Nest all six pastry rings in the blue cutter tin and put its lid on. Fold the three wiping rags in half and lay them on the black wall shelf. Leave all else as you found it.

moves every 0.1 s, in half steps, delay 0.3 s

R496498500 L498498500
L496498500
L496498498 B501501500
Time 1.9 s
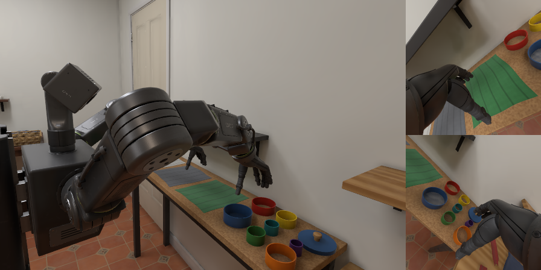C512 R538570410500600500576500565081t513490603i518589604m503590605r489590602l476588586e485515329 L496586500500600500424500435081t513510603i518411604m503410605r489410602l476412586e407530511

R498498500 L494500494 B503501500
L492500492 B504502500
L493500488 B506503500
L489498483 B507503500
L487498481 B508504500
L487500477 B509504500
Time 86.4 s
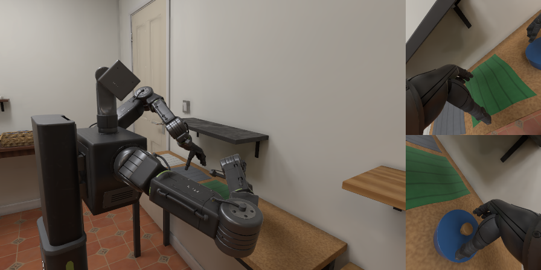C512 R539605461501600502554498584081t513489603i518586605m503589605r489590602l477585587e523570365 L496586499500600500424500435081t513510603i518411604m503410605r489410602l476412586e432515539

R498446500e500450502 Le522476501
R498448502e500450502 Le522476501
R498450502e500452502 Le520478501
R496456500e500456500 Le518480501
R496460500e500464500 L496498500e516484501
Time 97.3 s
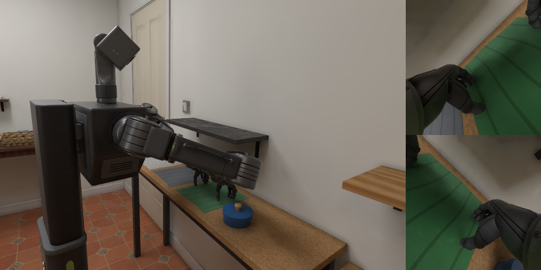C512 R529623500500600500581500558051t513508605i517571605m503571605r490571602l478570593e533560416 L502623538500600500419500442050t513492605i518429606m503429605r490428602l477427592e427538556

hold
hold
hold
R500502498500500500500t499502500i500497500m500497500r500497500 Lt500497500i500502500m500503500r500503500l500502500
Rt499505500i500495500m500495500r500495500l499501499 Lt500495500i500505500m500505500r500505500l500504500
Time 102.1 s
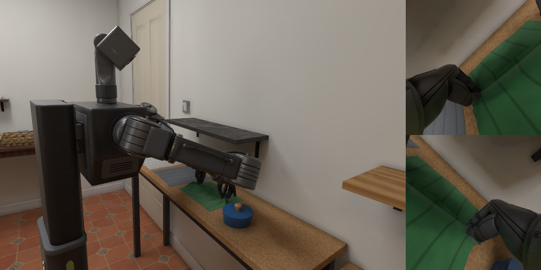C512 R529619500500600500581500558000t513531604i518541605m503539605r490538602l477573592e534558415 L501619538500600500419500442000t514470604i518459605m504463605r490461603l477460592e426535557

R496476498e506474504 L496476498
R496476498e506472504 L498478498
R496482498e504478506 L498482498
R498488498e502486506
hold
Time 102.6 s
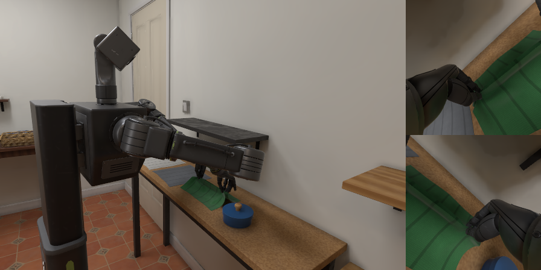C512 R528613499500600500581500558000t513531604i518541605m503539605r490538602l477573592e535553415 L501613537500600500419500442000t514470604i518459605m504463605r490461603l477460592e424532557

hold
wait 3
R500500498 L496498498
hold
hold
hold
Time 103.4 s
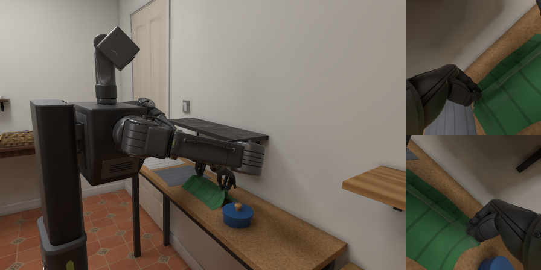C512 R528611499500600500581500558000t513531604i518541605m503539605r490538602l477573592e536550416 L501611537500600500419500442000t514470604i518459605m504463605r490461603l477460592e424531558

L498498500
R498498498 L496498500
R492490496 L492490496
R488482491e504480500 L486482491e498484500
R481470485e506464500 L481470485
R475460481e506452502 L473462481
R467454476e506446500 L469454478
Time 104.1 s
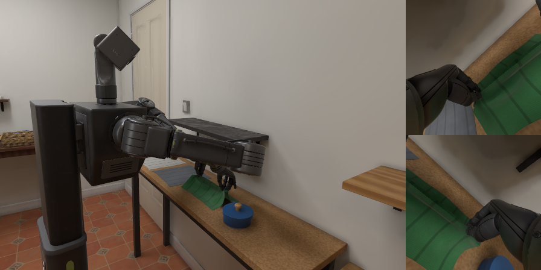C512 R528611499500600500581500558000t513531604i518541605m503539605r490538602l477573592e536549415 L500610537500600500419500442000t514470604i518459605m504463605r490461603l477460592e423530558

R463450474e504442502 L465450474
R461448472e504440500 L463448474
R461448472e500438500 L461448472
R461448472e500436498 L459450472
R462450470e496436502 L460450470
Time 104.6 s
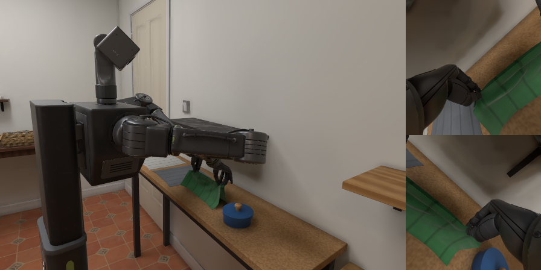C512 R522602495500600501581499558000t513531604i518541605m503539605r490538602l477573592e537538415 L494602533501600500419501442000t514470604i518459605m504463605r490461603l477460592e419523559

R463448472e494434500 L463448472
R465446474e490430501 L467446476
R471442478e486428501 L473444481
R479438485e484426497 L479440485
R486436491e480424495 L487436489
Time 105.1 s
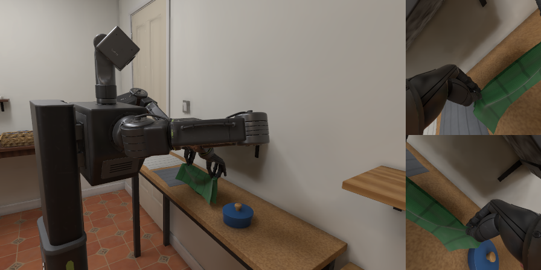C512 R515592489500600501581499558000t513531604i518541605m503539605r490538602l477573592e537527415 L487592527501600500419501442000t514470604i518459605m504463605r490461603l477460592e415518559

R492434496e479424489 L492432494
R496432496e475426485 L496430498
R498430498e471428482 L498430498
R498428498e469428480 L498430498e479456485
R498428498e465430480 L498430498e479446479
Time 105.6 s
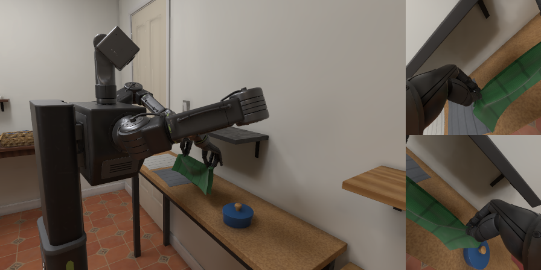C512 R511579486500600501581500558000t513531604i518541605m503539605r490538602l477573592e533511413 L483579525500600500419501442000t514470604i518459605m504463605r490461603l477460592e410510558

R498430498e465436478 L498430498e479448479
R498430498e469448476 L498430498e479460483
R498430498e469452476 L498430500e481468485
R500430500e467454476 L500430500e479462481
R500432500e469460478 L498432500e479456475
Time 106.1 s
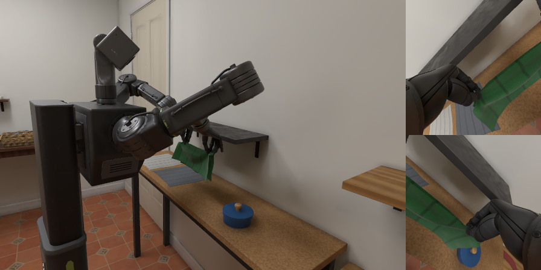C512 R511563486500600500581500558000t513531604i518541605m503539605r490538602l477573592e525493408 L483563524500600500419500442000t515470604i518459605m504463605r490461603l477460592e404498554

R498432498e475472479 L498434498e481460477
R498436498e481480481 L498438498e485472483
R498444498e479478483 L498444498e489480487
R498452498e477476487 L500452500e491482487
R498458498e477476489 L498458500e491480486
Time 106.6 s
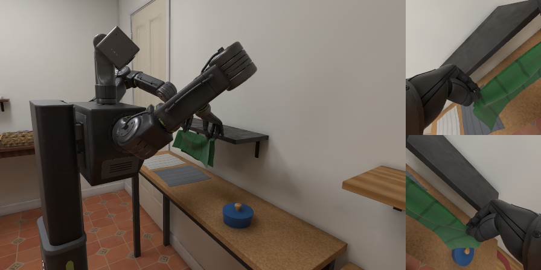C512 R511548486500600500581500558000t513531604i518541605m503539605r490538602l477573592e519485403 L483548525500600500419500442000t515470604i518459605m504463605r490461603l477460592e399491550

R498466498e482482491 L498466498e491478484
R498472498 L498472498e493480484
R500476498 L498476498e495484488
R500480498 L498478498
R500486500 L498486498
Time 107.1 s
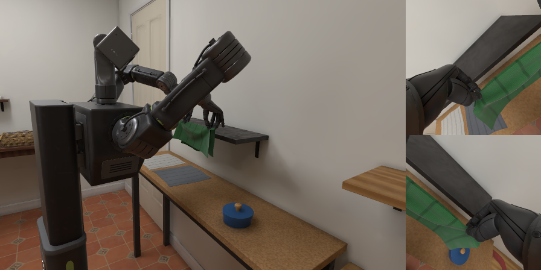C512 R511539486500600500581500558000t513531604i518541605m503539605r490538602l477573592e515481401 L483539525500600500419500442000t515470604i518459605m504463605r490461603l477460592e397487547

R498492500
hold
hold
hold
hold
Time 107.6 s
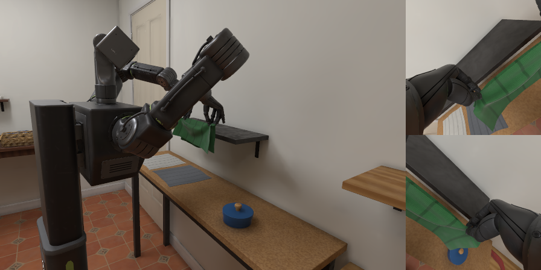C512 R511536486500600500581500558000t513531604i518541605m503539605r490538602l477573592e514480400 L483536524500600500419500442000t515470604i518459605m504463605r490461603l477460592e396485546

hold
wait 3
R506500498 L506500500
R514502501 L514500503
R528504503 L528504505
R540506508 L538506508
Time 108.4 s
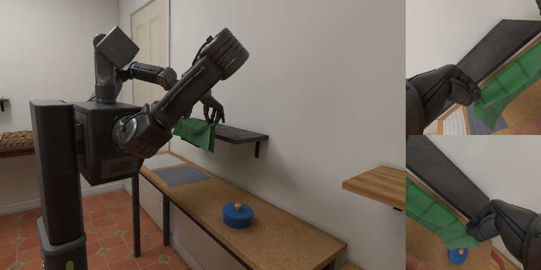C512 R511536486500600500581500558000t513531604i518541605m503539605r490538602l477573592e514480400 L483536524500600500419500442000t515470604i518459605m504463605r490461603l477460592e396485546

R548506508 L546506510
R550506511 L548506510
R548506508 L548506508
R546506510 L546506510
R543508512 L543508512e540504492
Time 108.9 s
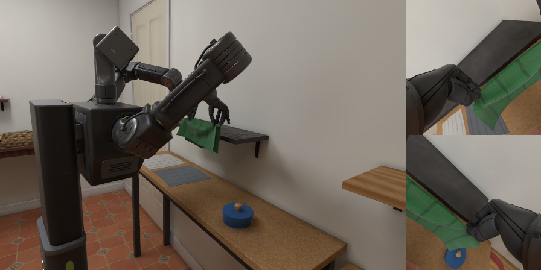C512 R517537488500600500581500558000t513531604i518541605m503539605r490538602l477573592e516483400 L489536526500600500419500441000t515470604i518459605m504463605r490461603l477460592e402485545

R543510516 L543510516
R541512520e509510516 L541512520
R541512522e509508520 L539514522
R539514524e509508524 L537514526
R537516526 L537516526
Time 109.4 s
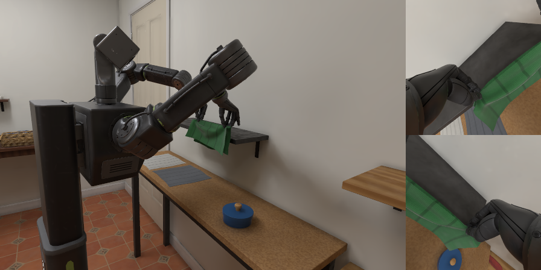C512 R528539491500600500581500558000t513531604i518541605m503539605r490538602l477573592e520487402 L501539529500600500419500442000t515470604i518459605m504463605r490461603l477460592e412487544

R537516526 L537516528
R537514528 L537516528
R537512528 L537514528
R537512528 L537512528
R537510528 L537510528
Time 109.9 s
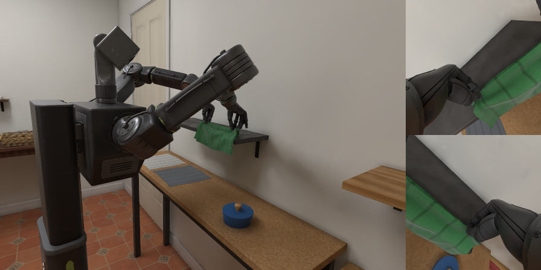C512 R536542496499600500581501558000t513531604i518541605m503539605r490538602l477573592e522488406 L509542534500600500419500442000t515470604i518459605m504463605r490461603l477460592e417489544

R539508528 L537508528
R539506528 L538506530e534518492
R539504528e502512534 L539506528e535518490
R537504526e502510532 L537504528e535518490
R533504524 L533502524
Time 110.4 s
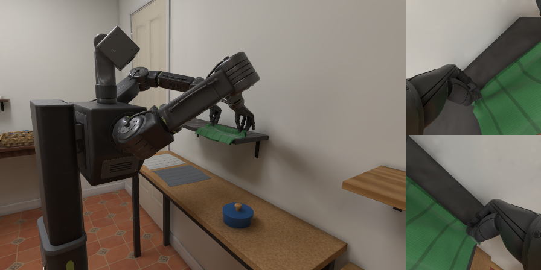C512 R545545502499600500581501558000t513531604i518541605m503539605r490538602l477573592e524492412 L517545540500600500419500442000t515470604i518459605m504463605r490461603l477460592e424494544

R527504521 L527502521
R523502517 L523502517
R517502515 L517502515
R513500511 L513500513
R512500509 L511500511
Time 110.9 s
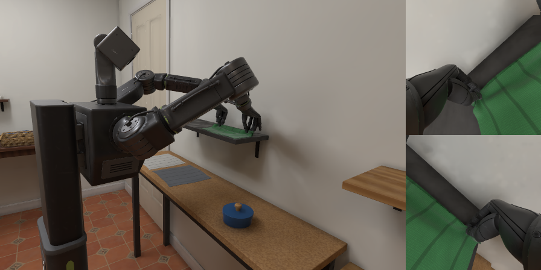C512 R553546508499600500581500558000t513531604i518541605m503539605r490538602l477573592e525494418 L526546546500600500419500442000t515470604i518459605m504463605r490461603l477460592e431497542

R512500509 L510500509
hold
L502500502
hold
hold
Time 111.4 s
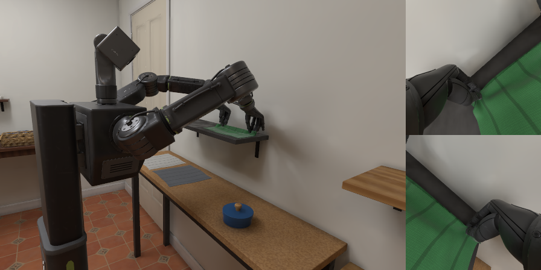C512 R557546511500600500581500558000t513531604i518541605m503539605r490538602l477573592e525496422 L530546549500600500419500442000t515470604i518459605m504463605r490461603l477460592e434500541

hold
Rt503527488i498484492m501493496r499502500 Lt502472486i497516492m501505496r500498500l499498500
Rt502512495i499498498m500505499r498510501l499498500 Lt500487494i499503498m500493500r500494500l498493501
Rt500494500i500514500m500514500r498519501l500492500 Lt498505500i500487501m500484502r499482500l498481501
Rt500487501i500518500m501520500r500521500l501490500 Lt498512500i500483500m500478501r499481501l499481500
Rt500483501i500518499m501518500r500513500l500494500 Lt498516501i499483500m501482501r500485500l501487499
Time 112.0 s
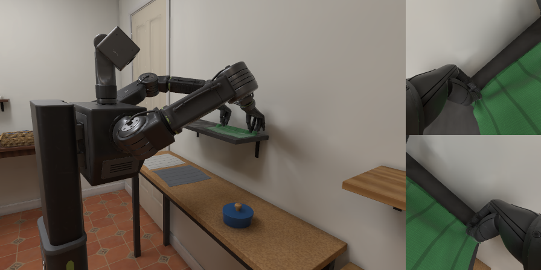C512 R558546511500600500581500558000t513531604i518541605m503539605r489538602l477573592e525496422 L530546549500600500419500442000t514470604i518459605m503464604r490461602l477459592e434500541

Rt500489501i500511500r501504499 Lt499511500m500489499r501492499
Rt500496500i500504500m500504500r501503499l500498499 Lt500504500l501496499
Li500499500
Rt500501500i500499500 Lr500499500
hold
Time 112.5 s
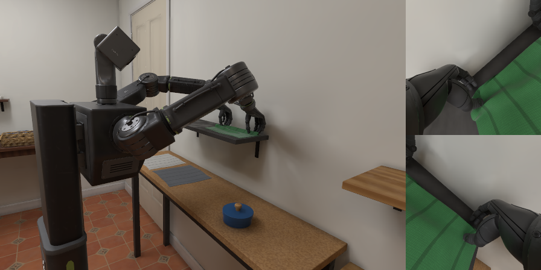C512 R558546511500600500581500558031t513517604i518561605m504561605r489558602l476564592e525496422 L530546549500600500419500442030t512482604i517439606m503440605r490440602l476440592e434500541

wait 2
R498492498 L498492498
R498484498 L498484498
R498470498 L496470498
R494460498 L494460498
R488456493 L488456493
R481456487e488480493 L481458487
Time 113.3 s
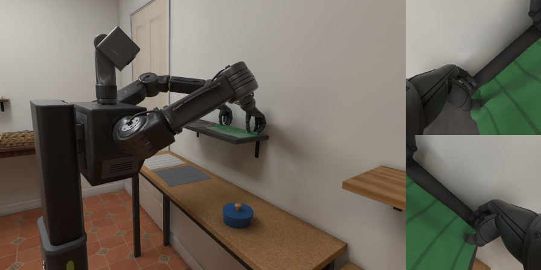C512 R558545511500600500581500558030t513518604i518561605m503561605r489561602l477562591e525496422 L530545549500600500419500442030t513482604i518439606m503439605r490439602l476437592e434499541

R471464478 L471464480e480476497
R463470474 L463470474e472472501
R459478472 L459478472
R461484474 L461484472
R467488476 L467486476
